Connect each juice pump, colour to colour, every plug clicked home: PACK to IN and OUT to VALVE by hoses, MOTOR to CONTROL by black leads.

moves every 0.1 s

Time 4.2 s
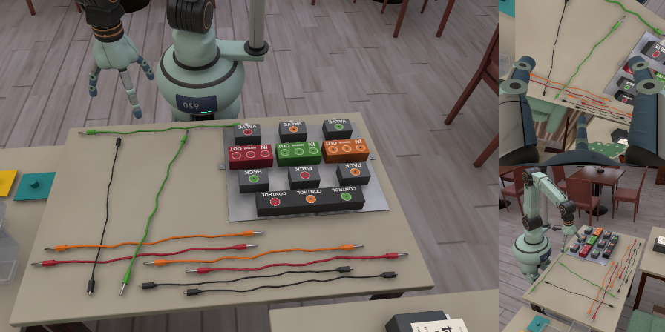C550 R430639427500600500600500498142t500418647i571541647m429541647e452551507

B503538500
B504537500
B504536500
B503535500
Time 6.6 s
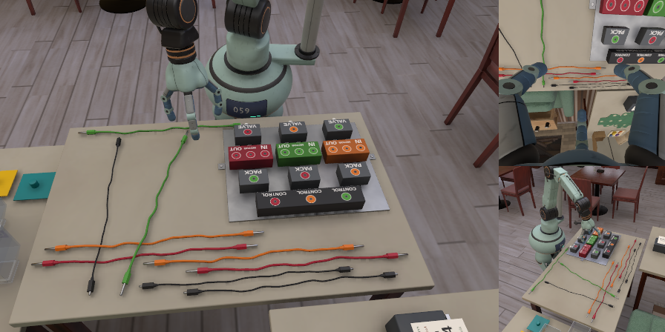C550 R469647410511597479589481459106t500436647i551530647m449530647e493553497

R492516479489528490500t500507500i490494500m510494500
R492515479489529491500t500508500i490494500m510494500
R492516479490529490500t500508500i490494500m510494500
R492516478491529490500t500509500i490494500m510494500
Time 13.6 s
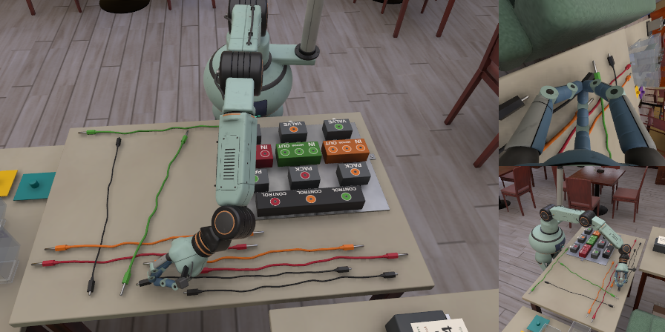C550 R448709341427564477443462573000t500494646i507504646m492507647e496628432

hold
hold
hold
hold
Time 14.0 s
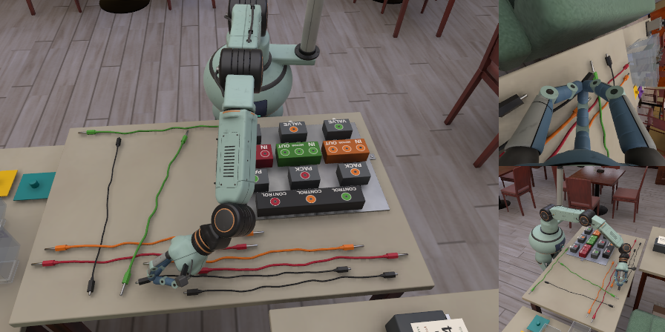C550 R448707341427564477443462573000t500494646i507504646m492506647e496627433

R508487508499497499500
R516473517498493497500
R524467526496490494500
R528472532495489491500
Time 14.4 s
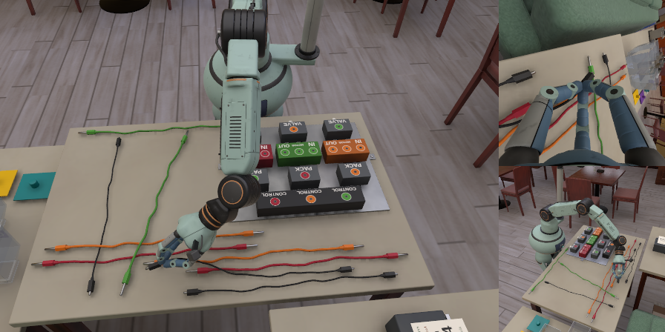C550 R456696349434567466433469567000t500494646i507504646m492506647e497607438

R532478536494489488500
R533485538495490486500
R533489539496491485500
R534490539497492483500
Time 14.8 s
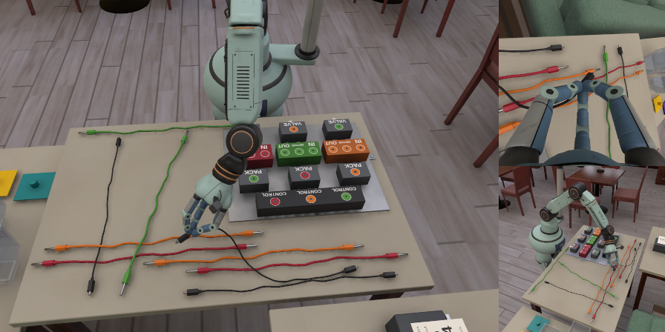C550 R471690365455575451419489558000t500494646i507504646m492506647e499582453

R535491539498493481500
R534492539498493480500
R534493539500494480500
R533495538502496480500
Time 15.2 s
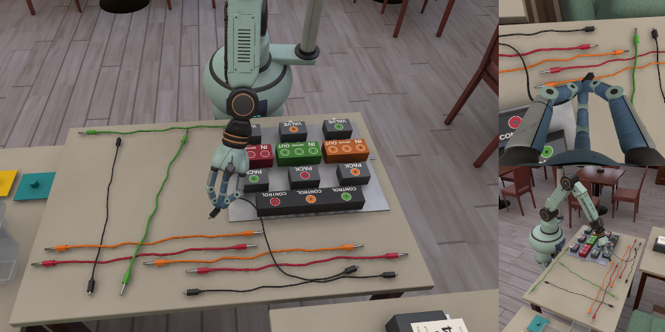C550 R487686383483583447414514550000t500494646i507504646m492506647e498568468

R527498530502497483500
R519501522502498487500
R511502513502499493500
R504501505501499497500
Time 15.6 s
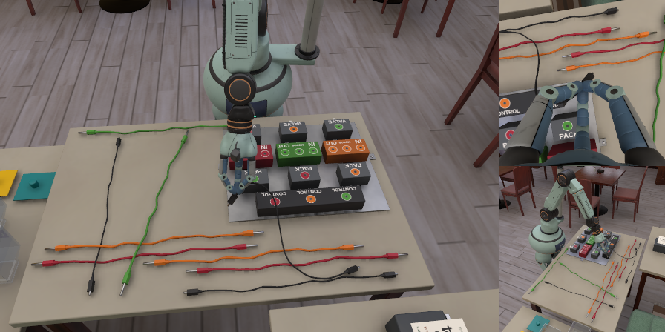C550 R494685391497586449416526548000t500494646i507504646m492506647e498563475

hold
hold
R500501500
hold
hold
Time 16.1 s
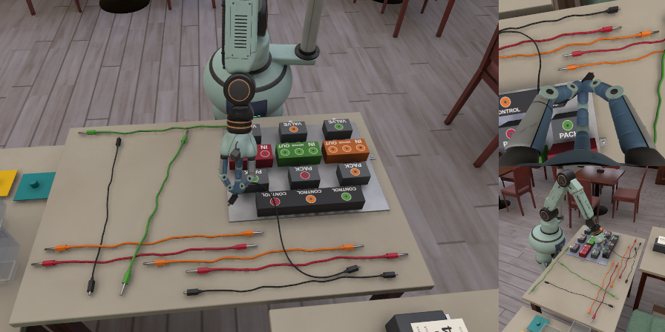C550 R495686391498586449416527548000t500494646i507504646m492506647e497563475

R506500507501499496500
R515499516502497491500
R523497525503496486500
R529497533505496483500
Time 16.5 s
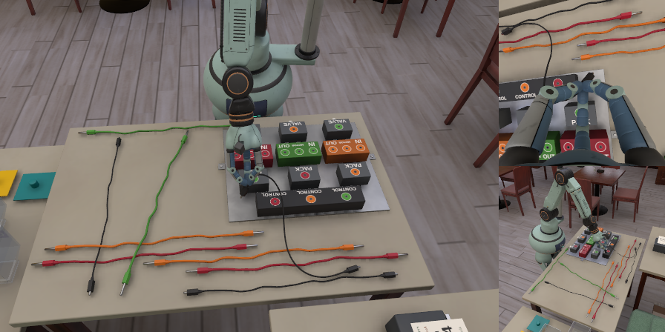C550 R502685399513587452419538545000t500494646i507504646m492506647e497561479

R533498536507496482500
R535498537510496481500
R535497537513496481500
R534497537516496483500
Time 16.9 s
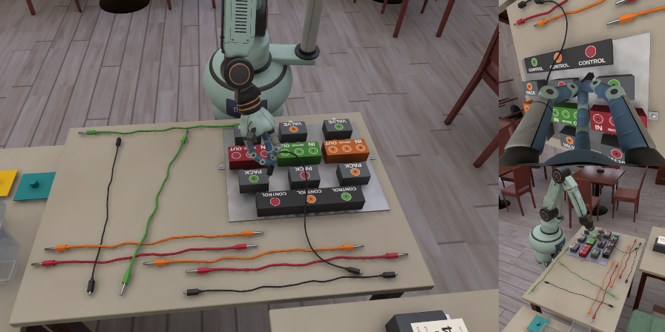C550 R518684416539586467429551548000t500494646i507504646m492506647e497558484

R534498536518495485500
R534498534520493487500
R532498532521492491500
R530500529520492494500
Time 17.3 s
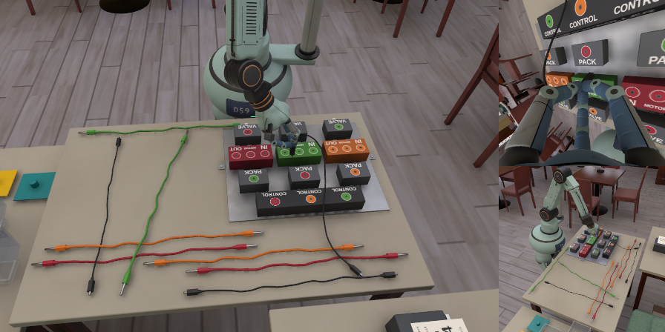C550 R533683432554584497431546556000t500494646i507504646m492506647e498558483

R525505524519492497500
R519511517518492499500
R512513511512495500500
R506512506505498500500
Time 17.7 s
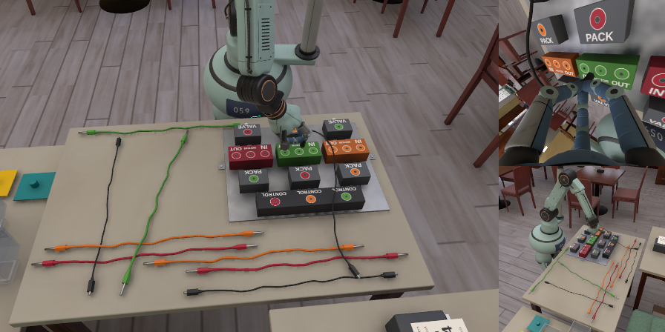C550 R540687439554582519427535558000t500494646i507504646m492506647e501563475

R502510504
R501508501
R501505500
R500502500
